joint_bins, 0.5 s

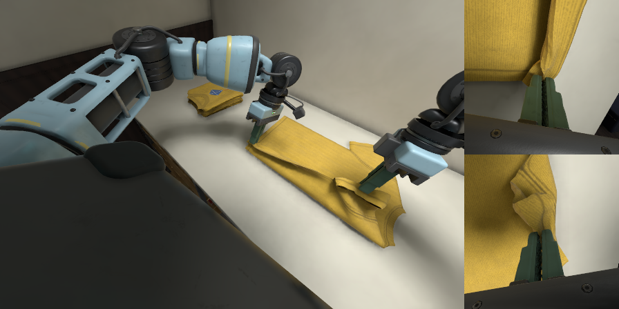R joints 139 23 -106 86 -59 88 -32, 506 -99 105, -29 5 -96, -96 -1 29, 4. L joints 127 33 -100 85 -72 98 -47, 517 198 49, -35 5 -94, -93 13 35, 3. Torso joints 310. Base. Head 38 53. Camera 202 45 422, 48 37 -80, 61 -79 0

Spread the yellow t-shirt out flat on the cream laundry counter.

112 115 132 84 127 144 78 4 125 115 127 102 133 140 117 3 128 128 128 128 128 128
